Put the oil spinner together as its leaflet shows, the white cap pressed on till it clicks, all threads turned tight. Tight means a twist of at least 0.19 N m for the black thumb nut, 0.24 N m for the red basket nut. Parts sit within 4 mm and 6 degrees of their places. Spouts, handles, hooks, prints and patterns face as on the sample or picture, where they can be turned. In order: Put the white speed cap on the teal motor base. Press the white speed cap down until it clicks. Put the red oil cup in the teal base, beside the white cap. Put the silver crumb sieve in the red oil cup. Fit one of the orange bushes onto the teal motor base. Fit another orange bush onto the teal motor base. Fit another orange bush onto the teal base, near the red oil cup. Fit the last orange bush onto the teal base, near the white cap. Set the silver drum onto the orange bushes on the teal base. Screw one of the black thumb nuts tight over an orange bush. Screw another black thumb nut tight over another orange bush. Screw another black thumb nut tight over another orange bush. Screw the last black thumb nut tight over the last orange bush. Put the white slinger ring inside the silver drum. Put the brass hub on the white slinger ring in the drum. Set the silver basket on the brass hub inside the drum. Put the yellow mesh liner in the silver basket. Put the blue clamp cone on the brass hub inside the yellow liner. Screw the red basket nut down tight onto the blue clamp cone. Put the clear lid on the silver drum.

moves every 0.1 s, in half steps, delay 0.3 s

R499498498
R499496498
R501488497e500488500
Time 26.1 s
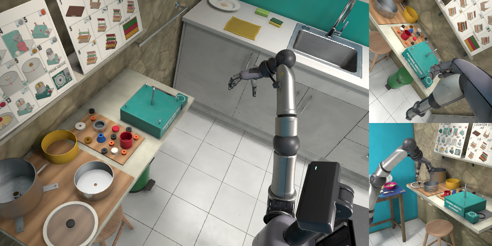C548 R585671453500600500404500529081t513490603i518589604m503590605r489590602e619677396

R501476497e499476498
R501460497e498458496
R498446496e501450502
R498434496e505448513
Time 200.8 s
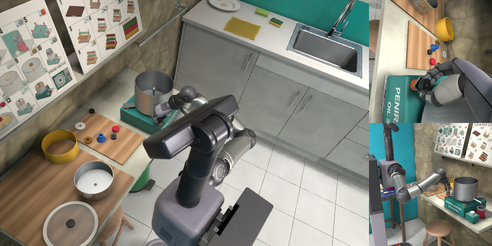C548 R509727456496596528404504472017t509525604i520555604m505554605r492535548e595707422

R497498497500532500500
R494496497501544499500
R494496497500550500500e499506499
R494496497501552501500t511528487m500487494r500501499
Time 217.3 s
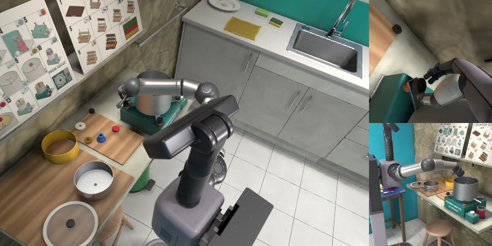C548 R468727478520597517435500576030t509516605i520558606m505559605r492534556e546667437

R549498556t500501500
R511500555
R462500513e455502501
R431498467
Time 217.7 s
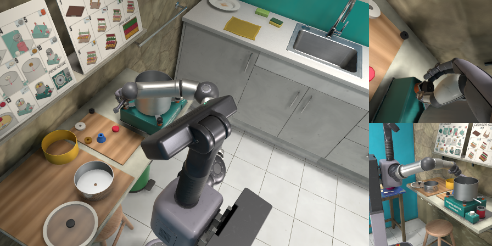C548 R467727472519597517434500575027t513520605i520558606m506561606r492534556e549666437

R451500442
R489496439
R538496481t506507499
R568498527t502502500
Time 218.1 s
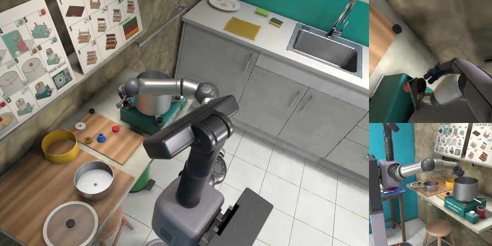C548 R468727478520597517435500576029t508517605i520558606m505559605r492534556e546666437

R551500554
R512502554t499499500
R462500513e456502499
R433498472e438494496
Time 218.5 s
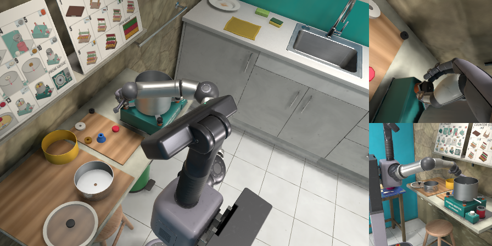C548 R467726472519597517434500575027t513520604i520558606m506561606r492534556e549666437

R458498465
R500496477t504504500
R520496494t506508500
R521498501t504507500
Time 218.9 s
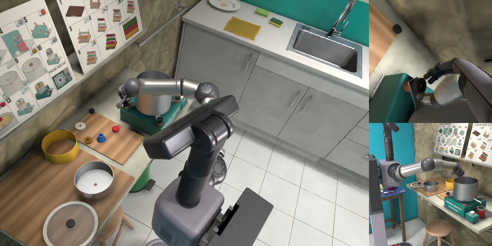C548 R469727479519597517435500576027t512519604i520558606m505559605r492534556e546666437

Rt502505499
hold
hold
hold
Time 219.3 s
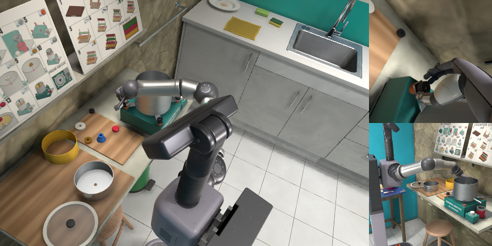C548 R468727476519597517434500576026t514520605i520558606m505559605r492534556e547666437

R492500476
R491500461t499501500
R515500481
R544500520t499498501
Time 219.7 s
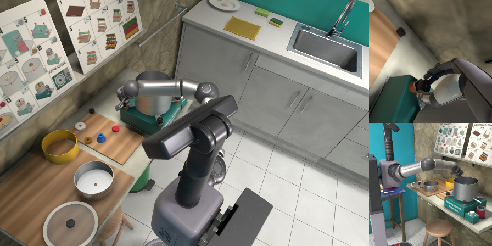C548 R468727476519597517434500575025t514521604i520558606m505559605r492534556e548666437

R538500550
R510500554t499498500m499494498
R465500516m500498499e455502501
R432498470e438494496
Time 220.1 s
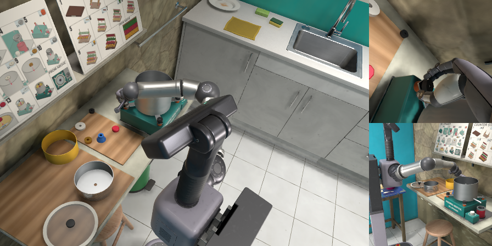C548 R468727473519597517434500575026t514522604i520558606m506563606r492534556e549666437

R451500442
R489496439
R538496481t505507500
R567498526t502503500
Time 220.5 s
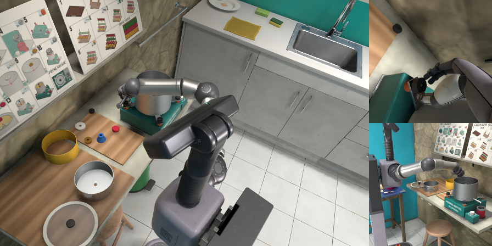C548 R468727478520597517435500576029t509517604i520558606m505558605r492534556e546666437

R551500554
R512502554
R463500515
R432498470e438492496
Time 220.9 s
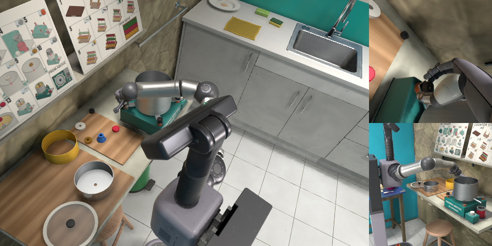C548 R468727473519597517434499575028t513520604i520558606m506563606r492534556e549665437

R449498443
R489496439t504503500
R538496481t505507500
R567498526t501502500
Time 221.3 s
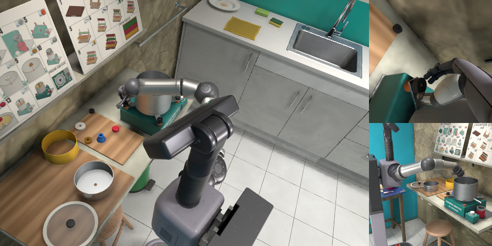C548 R468727478520597517435500576029t509517605i520558606m506558605r492534556e546666437

R551500554
R512502554
R465500516m499498500
R432498470e436492494
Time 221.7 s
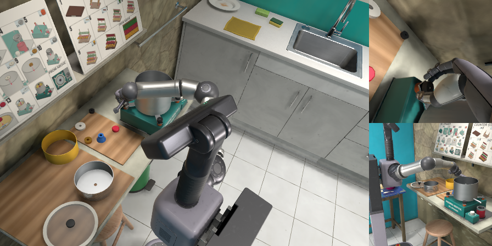C548 R468727473519597517434499575028t513520605i520558606m506563606r492534556e549665437

R451498442e463492495
R489496439
R535496478t506507499
R567498526
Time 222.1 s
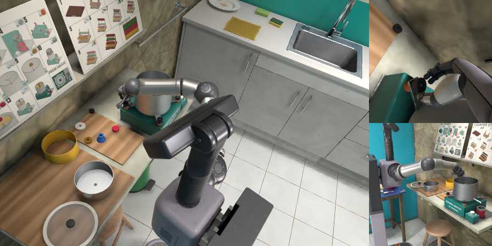C548 R468727478520597517435500576029t509516605i520558606m505559605r492534556e546665437

R549498556t500501500
R514502555
R465500516
R433498474e438494496
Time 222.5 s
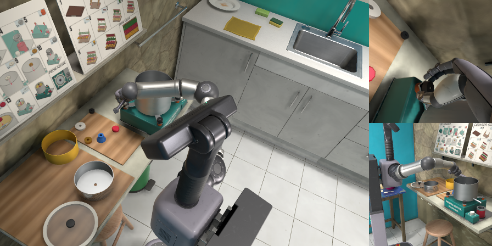C548 R468727473519597517434499575028t513520604i520558606m506564606r492534556e549665437

R458500465
R498496476
R518496490t508508500
Rt505507499
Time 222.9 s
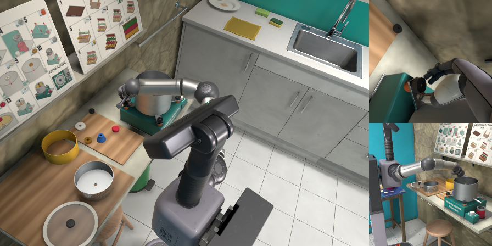C548 R468727479520597517435500576029t508517605i520558606m505559605r492534556e546665437

Rt503505499
hold
hold
Rt499501499
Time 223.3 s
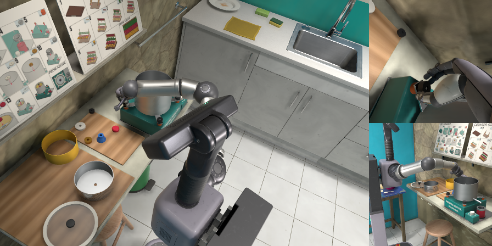C548 R468727476519597517434500575026t514520605i520558606m505559605r492534556e547665437

Rt498500500i500494500m500495500
Rt498499500
Ri500494500m500495500
Rt498499500i500498500m500495500
Rt499505499i499496499m500498499
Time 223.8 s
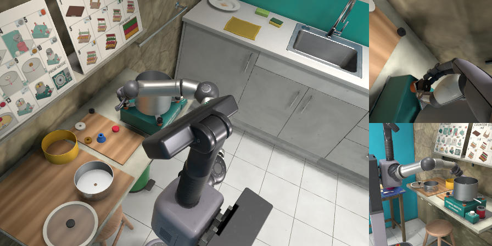C548 R468727476519597517434500576023t515521604i520556606m505556605r492534556e548666437

Rt500517496i498491497m500493497r500500498
Rt502527491i498486495m500489494
Rt501521493i498489496m500491496r500500497
R501498499500508500500t501522493i498487496m500489496
R500498500500524500500m499489495r500500498
R500498500500538500500t501522492i498486495m499488495r500500498
R500498500500548500500t501524491m499488494r500500498
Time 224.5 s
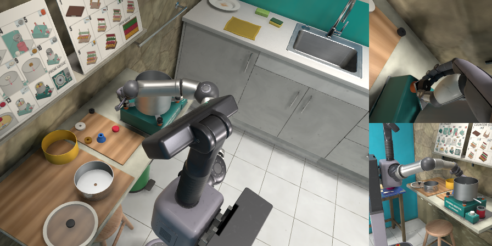C548 R468727476519597517434500576018t514523604i520553606m505553605r492534554e547666437

R501498501500552500500t503527489i498485494m500486493r500500498
R501498501500554500500t505530488i497485494m500485493r500500498
R503496500500546500500r500500498
Rt506530487r500500498
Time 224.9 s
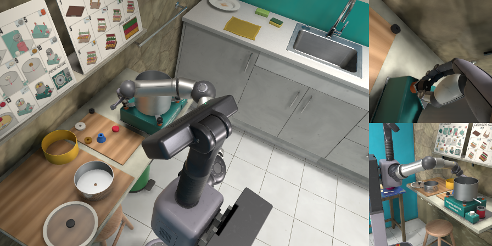C548 R468727476521597513447500585017t512522604i520551605m505553605r492534551e543664436

Rr500501498
R503498497
hold
hold
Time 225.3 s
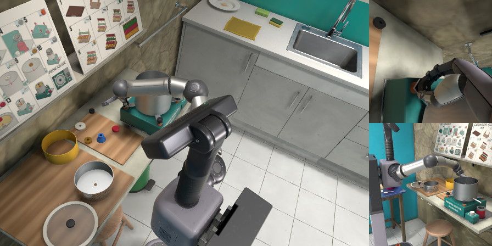C548 R468727476524597507470500595017t511522604i520551605m507553605r492534549e537663435

R501498499501516499500t507530487r499501499e486508500
R503498500500532500500
R503498500500544500500
R503498500500550500500
R503498500500552500500t508530487
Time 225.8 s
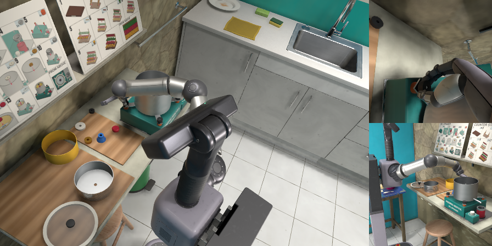C548 R468727476524597507472500596017t512522604i520551605m507553605r492535547e536663434

R503498500500552500500
R503498500500552500500
R503498500500552500500
R504498499500552500500t509531486m497484492
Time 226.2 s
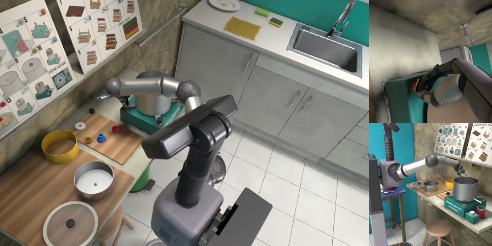C548 R468727476525597501494500600017t512522604i520551605m507553605r491536546e529664433

R504496499500550500500
R503498497500536500500
Rt509530487m500485493
R504496496501510499500
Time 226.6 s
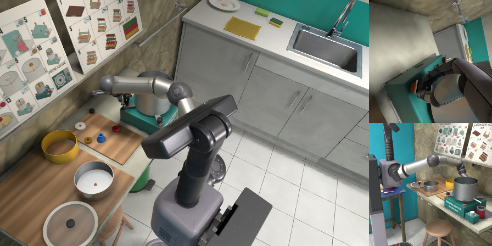C548 R468727476524597493525500597017t512522604i520550605m506553605r491536546e522666431

hold
hold
hold
R503496497t505516495i499493498m501493497
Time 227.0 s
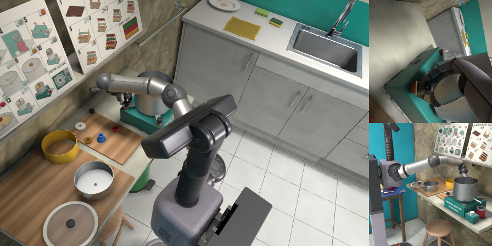C548 R468727476523597490540500592017t513523604i520550605m502553605r491536546e518668430

R503494497t501500500i500499500m500499500
Rt500499500i500502500m500501500
R500492497t500498500i499503500m500503500
R494482497500496503500t500497500i499504500m499504500e504500501
R482472499500490506500t500494500i500509500m500508500r500499502
R466466501503482511500t500492500i500513500m501510500r500499504
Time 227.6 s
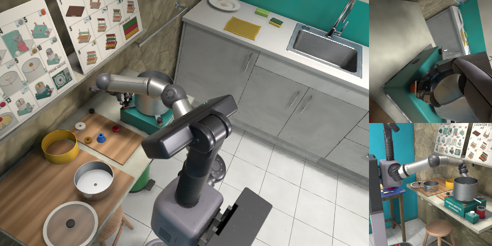C548 R468727476523597490541500591019t513521604i521551606m502553605r491536546e518668430

R451470502505474515500t500494500i500510500m503508500
R439486503505468521500t500498500i500505500r501499505
R432504504503464523500m502502500r501499504
R428520506502462524500r500499504
